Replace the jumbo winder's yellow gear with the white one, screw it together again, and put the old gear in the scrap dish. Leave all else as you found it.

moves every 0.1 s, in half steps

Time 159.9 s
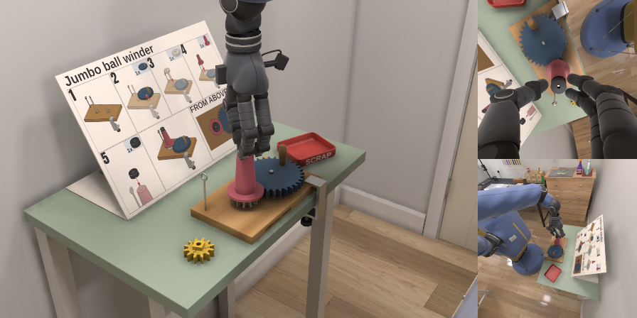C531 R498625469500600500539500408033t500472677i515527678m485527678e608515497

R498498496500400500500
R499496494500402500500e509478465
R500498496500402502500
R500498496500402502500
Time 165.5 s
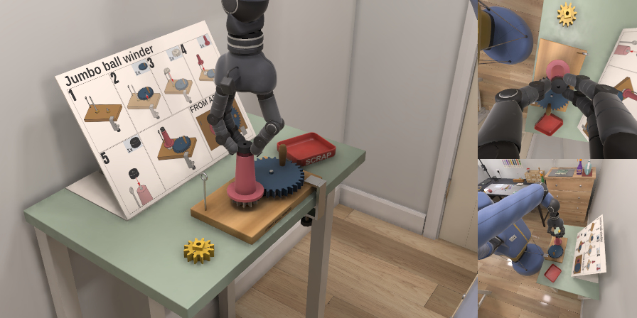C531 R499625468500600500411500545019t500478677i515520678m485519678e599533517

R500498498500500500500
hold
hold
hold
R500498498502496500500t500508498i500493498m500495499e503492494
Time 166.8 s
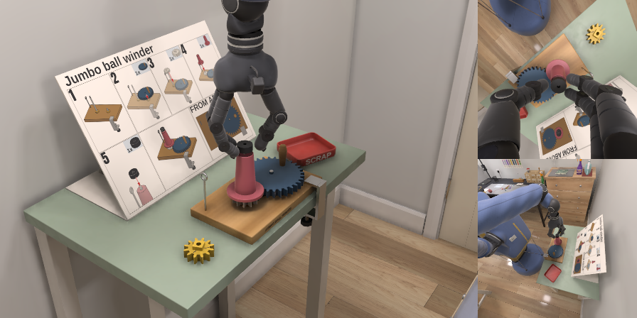C531 R499625469500600500404500471032t500472677i515526678m485525678e604525509

R500498498500400502500e510480479
R500498498502404502500
R500498498502410500500e503492490
R498498498500412500500
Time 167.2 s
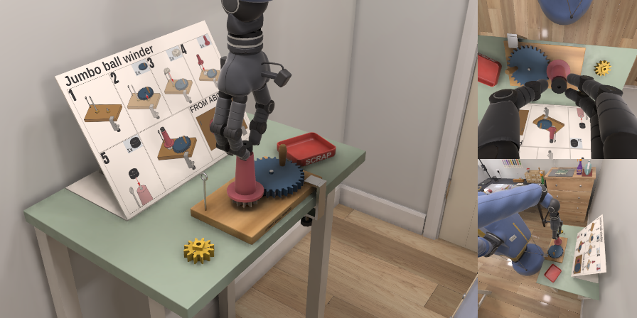C531 R499625469500600500448500415032t500472676i515526678m485526678e605521505

R498498498500410500500
R500496496500406500500e508480477
R500498496500402502500
R498498496500402502500e511480473
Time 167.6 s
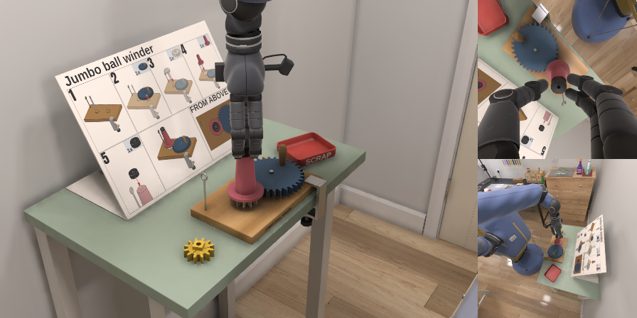C531 R498625469500600500516500401032t500472676i515526678m485526678e607517501

R498498498500402500500
R498496496502402500500
R500498496500402502500e509478469
R500498496500402502500
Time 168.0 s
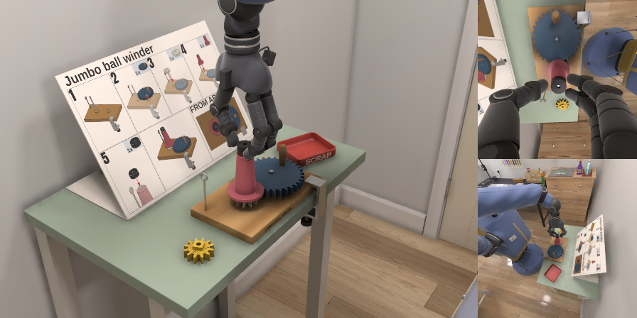C531 R498625469501600500579499439032t500472676i515526678m485526678e609512493

R502498496500402502500
R500498496500400502500e509482465
R500496496500398500500
R499496494500398502500
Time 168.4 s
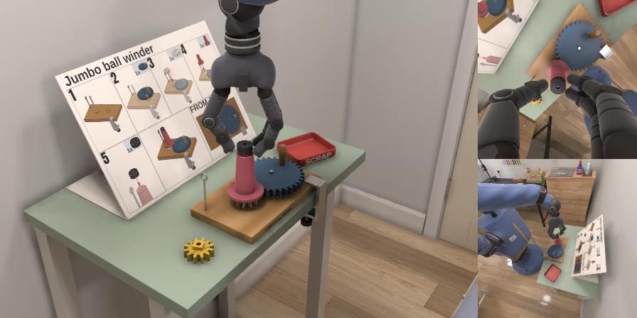C531 R498625469501600500599499510032t500472676i515526678m485526678e611508485

R500498496500398502500e508482463
R502498498500398502500
R501496494500396500500
R502498496500396500500e504482455
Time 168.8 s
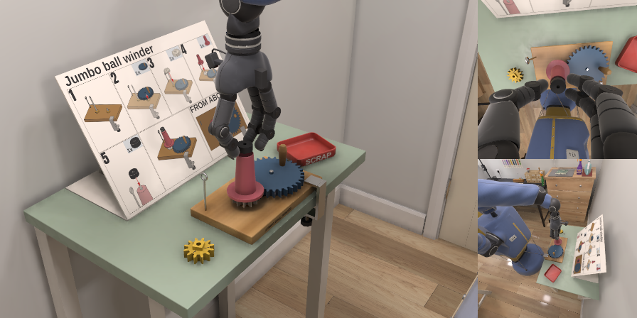C531 R498625468500600500571500571032t500472676i515526678m485526678e612504476

R502498498500398502500
R504498498500398502500
R504498498500398500500
R502498496500398500500e499486452
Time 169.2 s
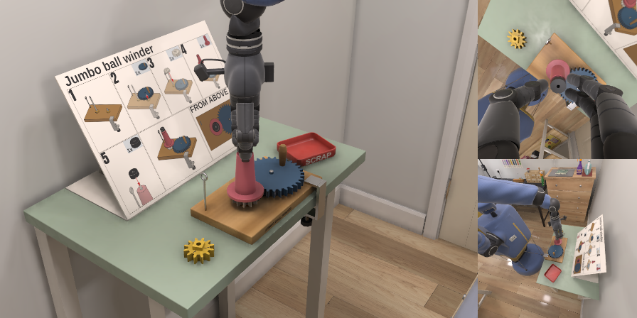C531 R499625468500600500490500600032t500472676i515526678m485526678e613500466

R500498498500398502500
R502496498500420502500
R502496498500462500500
R500498498
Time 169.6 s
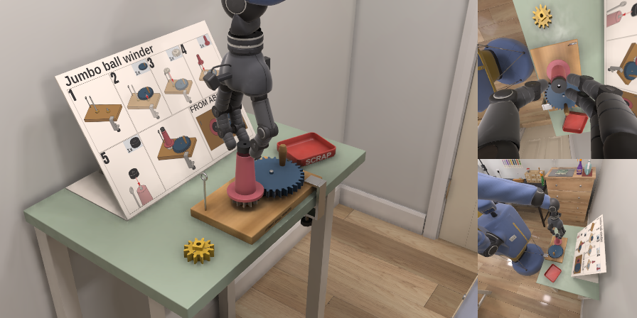C531 R499625468500600500439500579032t500472676i515526678m485526678e613498458

hold
hold
R500498496500504500500t500504500i500495500m500495500
R500498496500506500500e498504520
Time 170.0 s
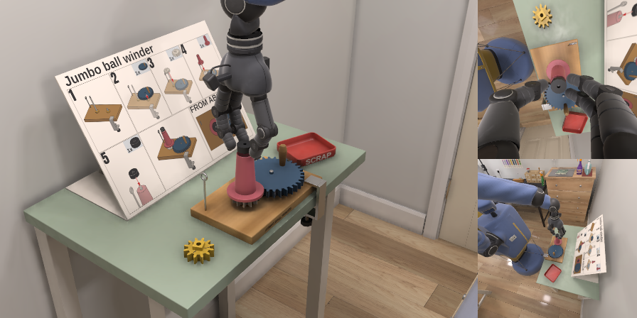C531 R499625468500600500440500580031t500472676i515526678m485525678e613498458

R500498498500506500500t500504500i500495500e499506528
R500498498500512500500t500504500i500495500m500495500e500510538
R498498496500546500500t500504500i500495500m500495500e497528587
R498498496500584500500t500504500i500499500m500495500e488552640
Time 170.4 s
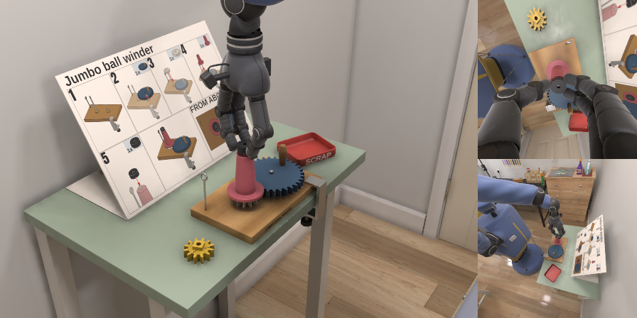C531 R499625468500600500448500585022t500476676i515521678m485521678e613501469

R498500500500600498500t500502500i500498499m500496499e478562645
R500500498500602498500t500506498i500496498m500494498
R498498496502602498500t500510496i500493497m500494497
R498498496502600498500i500495498
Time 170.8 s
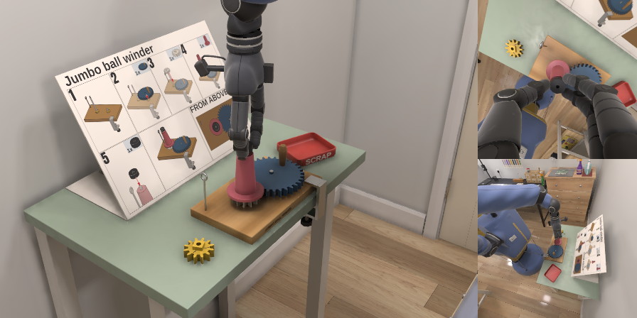C531 R498625468500600499528501596020t500476677i515519678m485519678e610511491

R498500498502600498500t500511496i500493498m500493497
R498498500500600500500
R498498500500600500500
R500498500500600498500e485522528
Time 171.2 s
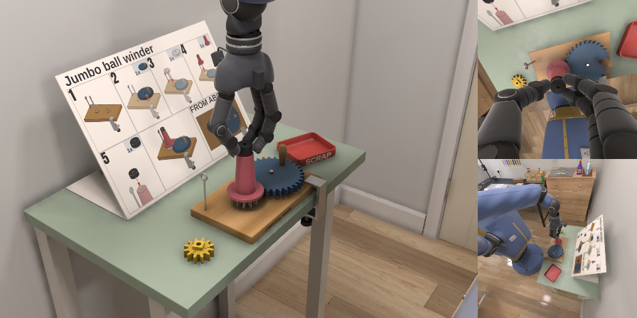C531 R498625468500600500586501550019t500477676i515518678m485519678e607517500

R498498500500600498500
R498498500502600500500
R500498502502598500500e488520521
R500498500500586498500e495508509
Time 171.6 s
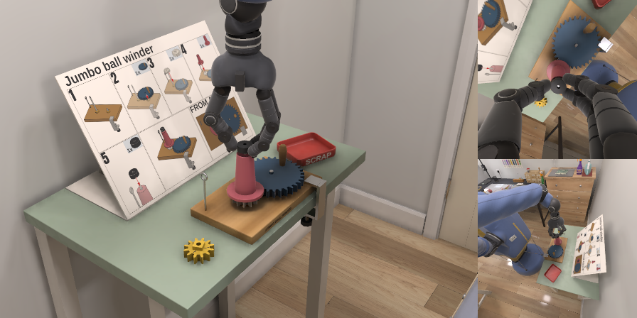C531 R498625469500600500597500477019t500478676i515519678m485520678e605521505

R500498500500572498500
R500498500500564500500e495510513
R500498500500564500500
R502498500500564500500
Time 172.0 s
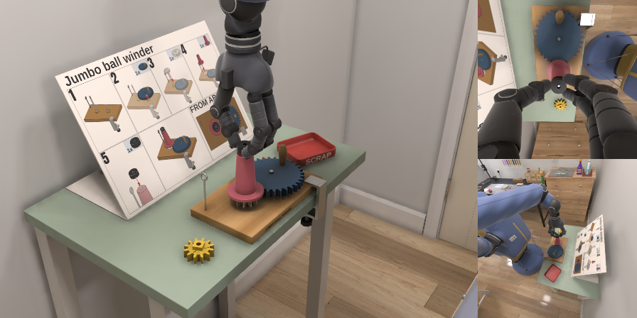C531 R498625469500600500573500432019t500478676i515519678m485520678e604523507

R500498500500564500500
R500498500500564500500e495508509
R502498498500562500500e505488487
R502498498502562500500e505490487
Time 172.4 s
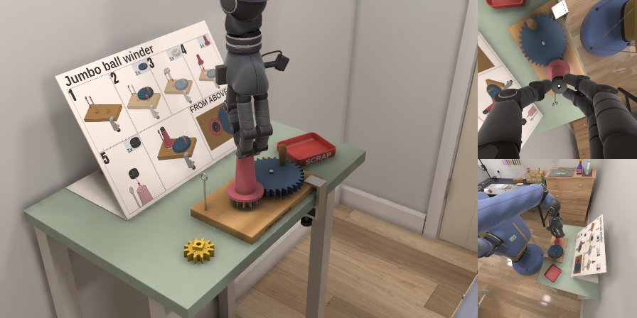C531 R498625469500600500533500406019t500479676i515520678m485521678e604524509

R502498498500564500500
R500498498500564500500t500507497i500494498e493514515
R500498498500564500500t500508497i500494498m500490497e498498498
R498498496500564500500i500493498m500488497e505488487
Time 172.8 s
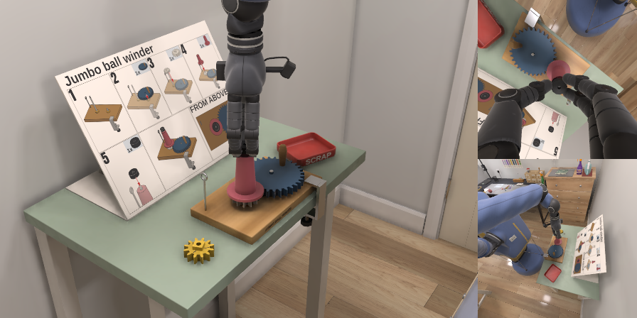C531 R499625469500600500485500401018t500479676i515519678m485522678e604524509

R498498498500562500500
R498498498500548500500i500494498
R496498500500532500500e497506506
R496498500500524500500
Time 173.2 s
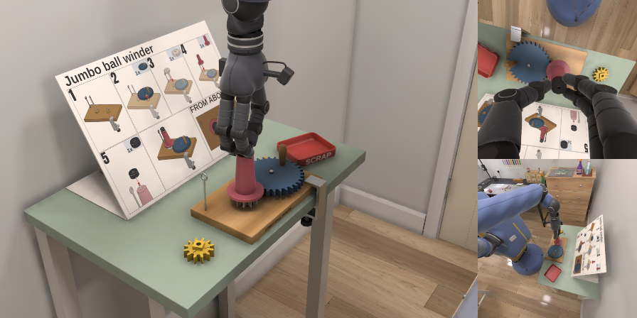C531 R499625469500600500451500413019t500479676i515519678m485521678e604525509

R498498498500522500500
R500498498500522500500
R498498498500522500500
R498498500502522500500e502496496
